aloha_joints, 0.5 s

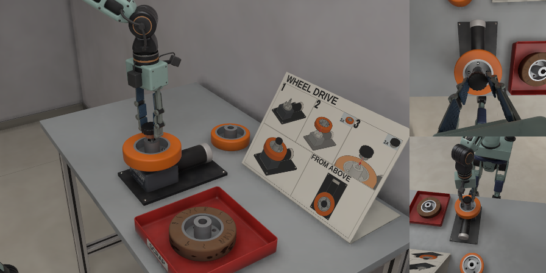R joints -25 40 -39 94 29 56 134, 559 -17 180, 0 0 -100, 39 -92 0, 48. Torso joints 416. Base. Camera 236 -1091 779, 36 79 -49, 91 -41 0
[-0.441, 0.702, -0.674, 1.635, 0.505, 0.981, 2.332, 0.35, 0.416, 0.000, 0.000, 0.000]

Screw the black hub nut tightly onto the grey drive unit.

[-0.299, 0.653, -0.465, 1.637, 0.348, 0.926, 1.560, 0.27, 0.416, 0.000, 0.000, 0.000]
